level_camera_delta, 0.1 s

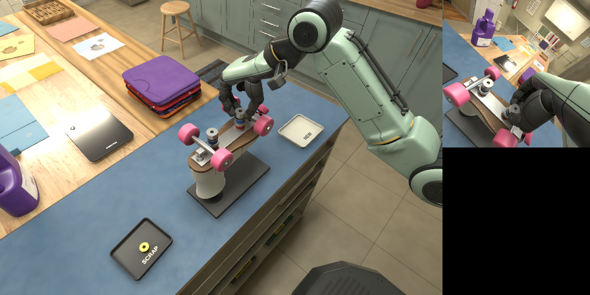R 35 441 487, 0 100 -1, -82 1 57, 16, tips 18 38 148, 31 74 149, 8 73 149, -13 49 71. Camera 704, -2 76 64, 100 3 0

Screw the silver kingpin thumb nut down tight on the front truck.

R499500500501538501485t503517496i499492498m500493498r500501498
